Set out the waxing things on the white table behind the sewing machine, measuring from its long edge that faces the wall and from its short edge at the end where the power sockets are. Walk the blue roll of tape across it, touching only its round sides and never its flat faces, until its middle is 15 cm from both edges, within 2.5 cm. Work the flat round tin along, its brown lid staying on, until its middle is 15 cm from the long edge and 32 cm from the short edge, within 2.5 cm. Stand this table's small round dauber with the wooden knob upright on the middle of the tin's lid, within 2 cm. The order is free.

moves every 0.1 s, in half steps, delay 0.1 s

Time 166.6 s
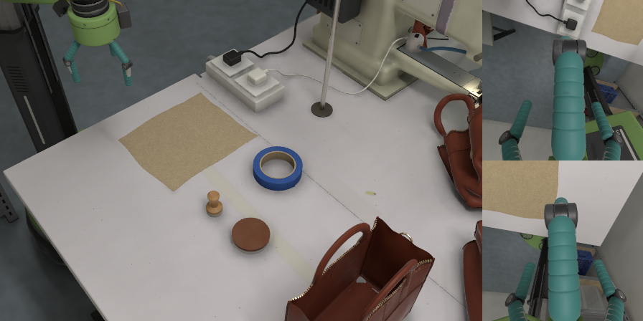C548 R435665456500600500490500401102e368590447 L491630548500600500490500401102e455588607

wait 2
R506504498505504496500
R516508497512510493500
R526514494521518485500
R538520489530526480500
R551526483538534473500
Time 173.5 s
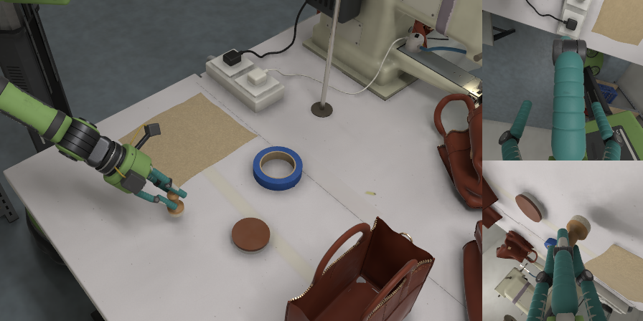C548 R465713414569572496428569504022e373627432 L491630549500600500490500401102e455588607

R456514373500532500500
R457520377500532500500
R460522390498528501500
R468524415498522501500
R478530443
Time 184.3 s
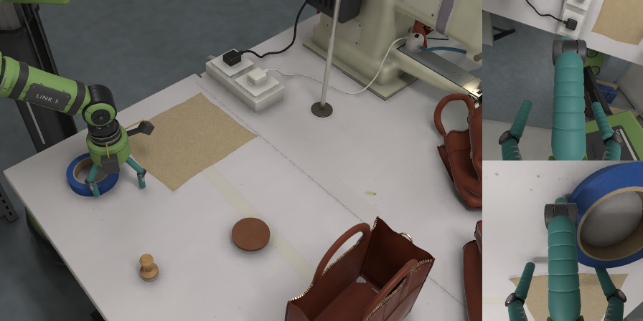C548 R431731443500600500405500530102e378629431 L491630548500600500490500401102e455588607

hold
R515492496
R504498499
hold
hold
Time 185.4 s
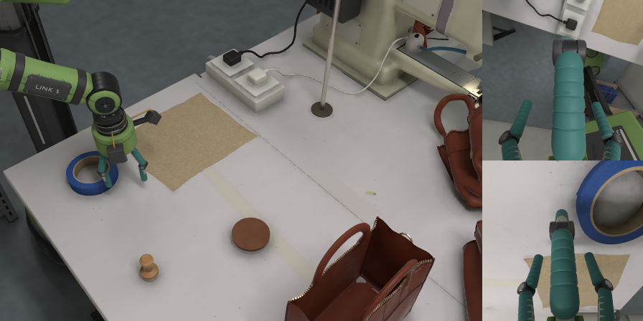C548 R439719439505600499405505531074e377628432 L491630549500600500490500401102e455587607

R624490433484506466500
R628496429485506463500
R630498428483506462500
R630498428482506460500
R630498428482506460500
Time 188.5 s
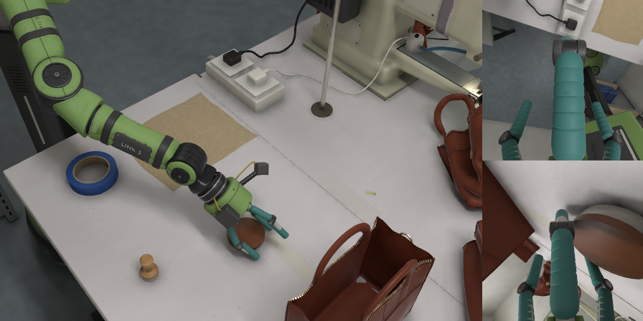C548 R511726400568568472437573525074e411662442 L491630549500600500490500401102e455588607

R416504521508486519500
R406504524508484522500
R401504525508486522500
R401502525508486522500
R401504525508488522500
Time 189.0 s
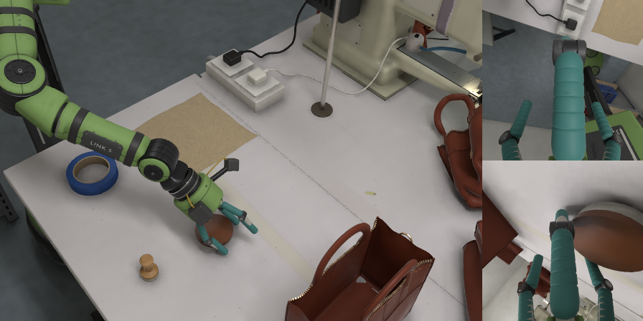C548 R493726404560577481426563522074e397653435 L491630548500600500490500401102e455588607

R400504524508490525500
R399504522508492525500
R397504521506494523500
R399504520506496523500
R402504520508498522500
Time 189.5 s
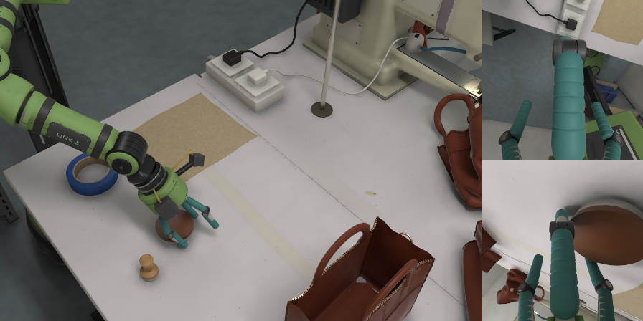C548 R473727408548587488415549519074e386642431 L491630548500600500490500401102e455588607

R408504518507500520500
R418504514505500519500
R434504511504500515500
R452500509505500512500
R486490502
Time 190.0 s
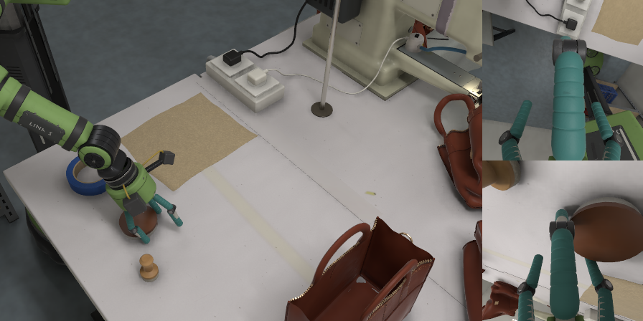C548 R456728411536593492410537521074e380633431 L491630549500600500490500401102e455588607

R512480495
R523480494
hold
hold
hold
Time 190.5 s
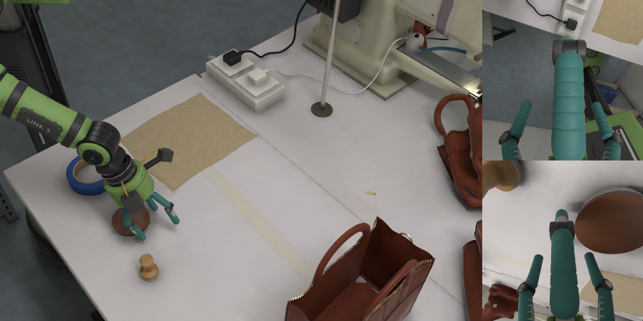C548 R457725411534594493409535521074e381633431 L491630548500600500490500401102e455588607

hold
R503484500500500500486
R503464497499502498500
R504436489496504495500
R498420476495506491500
R488432458492510481500
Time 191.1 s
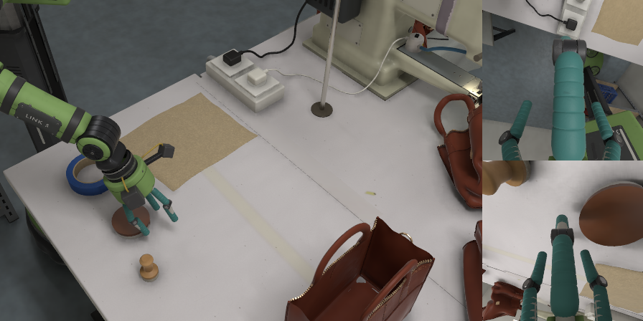C548 R457719410535593491409536522060e379629431 L491630548500600500490500401102e455588607

R478454440490516472500e464456510
R472480429487520466500
R470490424488520463500
R468496425486520465500
R466496429487518466500
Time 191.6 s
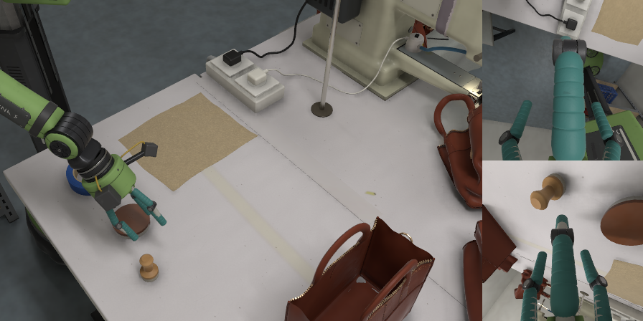C548 R453711397552583480422556529060e372622433 L491630548500600500490500401102e455588607

R474496444490516472500
R478496456490512479500
R488500473
R494502487496504495500
hold
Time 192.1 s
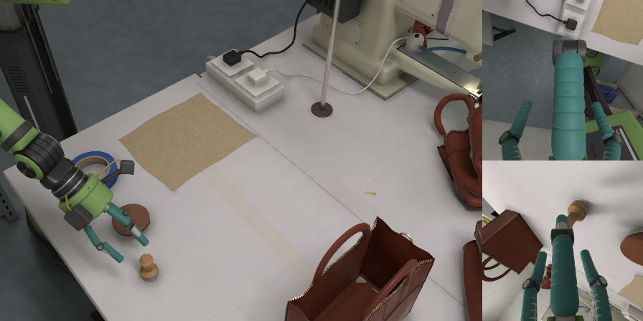C548 R449710387562572470435569531060e370623433 L491630548500600500490500401102e455588607

hold
hold
R499500498
R503506497
R510516494
